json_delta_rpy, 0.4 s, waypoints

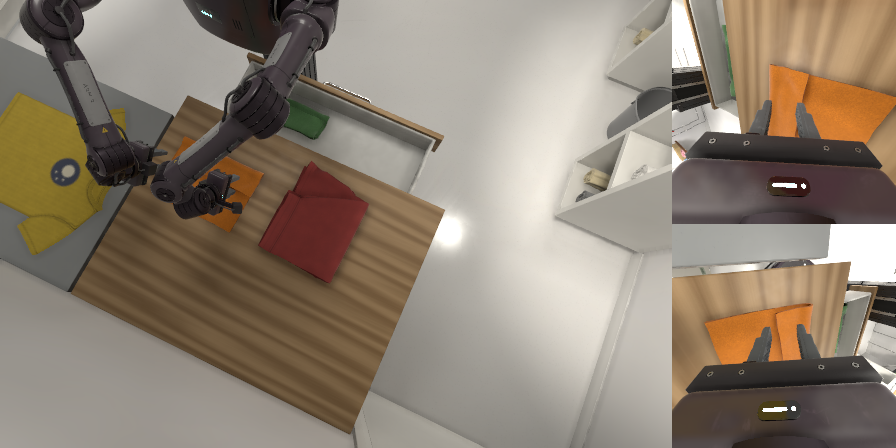R 485 -95 934, -48 0 -87, -87 0 48, 36. L 463 129 932, -53 0 -85, 85 0 -53, 34. Base. Camera 637 533 2011, -18 -8 -98, -42 91 0

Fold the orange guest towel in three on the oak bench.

{"right": {"position": {"x": 47.1, "y": -2.3, "z": -16.1}, "rotation": {"roll": 0.0, "pitch": -21.0, "yaw": 0.0}, "grip": 0.38}, "left": {"position": {"x": 72.7, "y": 11.3, "z": -16.0}, "rotation": {"roll": -0.1, "pitch": -23.8, "yaw": 0.0}, "grip": 0.38}, "base": {"forward": 0.1, "left": 0.0, "turn_left": 0.0}}
